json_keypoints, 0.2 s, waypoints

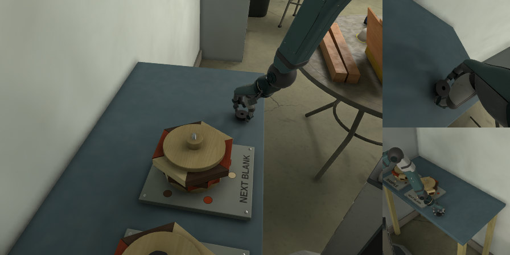R -70 -540 18, 0 0 -100, -26 -97 0, 25, tips 15 19 124, 15 74 125, 6 44 70. Base. Camera 590 -130 631, -53 -53 -66, -70 72 -1
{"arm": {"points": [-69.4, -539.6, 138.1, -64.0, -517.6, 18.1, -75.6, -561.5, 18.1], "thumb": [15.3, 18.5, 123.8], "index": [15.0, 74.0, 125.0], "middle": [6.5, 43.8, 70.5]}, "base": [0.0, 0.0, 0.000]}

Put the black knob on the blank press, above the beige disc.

{"arm": {"points": [-69.7, -539.6, 141.5, -66.0, -524.9, 21.5, -73.7, -554.3, 21.5], "thumb": [16.2, 31.2, 122.0], "index": [17.0, 61.0, 123.0], "middle": [6.5, 43.8, 68.3]}}
